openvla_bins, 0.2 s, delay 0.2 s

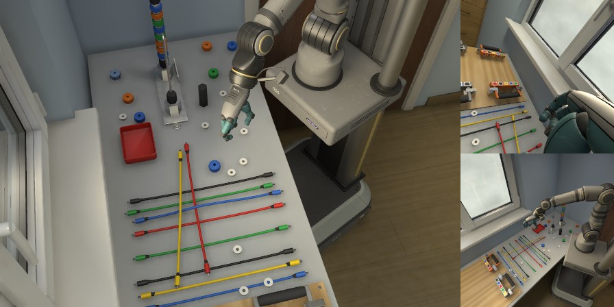R 20 -49 1204, 15 67 73, -67 61 -42, 29, tips 13 10 92, 13 67 92, 5 37 63. Base. Camera 1344, 0 -57 -82

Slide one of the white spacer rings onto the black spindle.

126 123 159 121 134 122 77 128 123 128 127 131 130 128 128 129 128 128 128
